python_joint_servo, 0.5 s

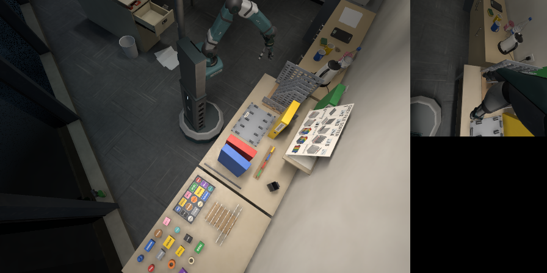R joints 29 15 115 39 -11, 437 -200 1125, -43 11 -90, 85 -30 -44, 96, tips 3 19 126, 24 127 113, 4 133 118. Torso joints 761. Base. Camera -612 -858 2286, 23 28 -93, 82 -57 3
arm.servo_j([0.506, 0.264, 2.011, 0.674, -0.183])
arm.gripper.move(0.096)
arm.move_thumb(0.003, 0.019, 0.126)
arm.move_index(0.024, 0.127, 0.113)
arm.move_middle(0.004, 0.133, 0.118)
torso.move(0.761)
base.move(0.000, 0.000, 0.000)

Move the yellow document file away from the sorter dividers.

arm.servo_j([0.509, 0.264, 2.008, 0.675, -0.178])
arm.move_index(0.024, 0.130, 0.110)
arm.move_middle(0.004, 0.132, 0.118)
base.move(0.055, -0.005, -0.195)
